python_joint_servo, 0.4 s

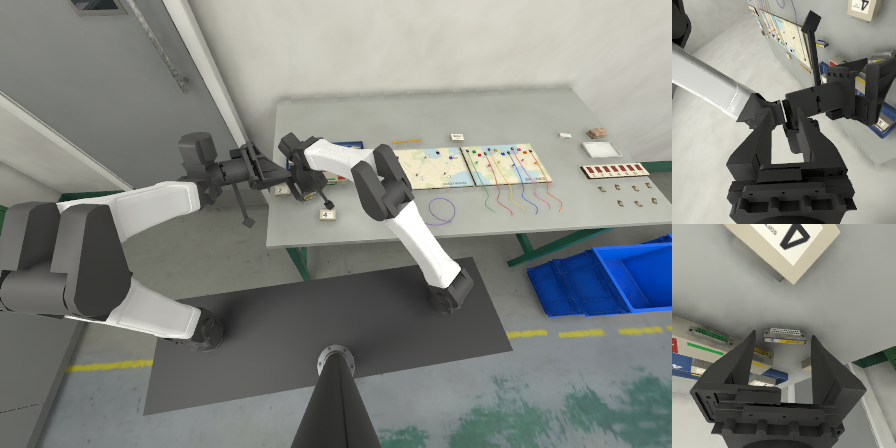R joints 37 60 56 46 94 12, 487 18 16, 29 14 -95, -42 91 0, 75. L joints 11 7 127 -19 34 44, 411 70 225, 34 -91 -24, 32 35 -88, 36. Camera 16 -9 706, 44 -6 -89, -14 -99 0
right.servo_j([0.646, 1.045, 0.969, 0.803, 1.638, 0.201])
right.gripper.move(0.075)
left.servo_j([0.194, 0.124, 2.217, -0.335, 0.599, 0.764])
left.gripper.move(0.036)

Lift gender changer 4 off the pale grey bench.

right.servo_j([0.645, 1.044, 0.982, 0.785, 1.638, 0.200])
right.gripper.move(0.044)
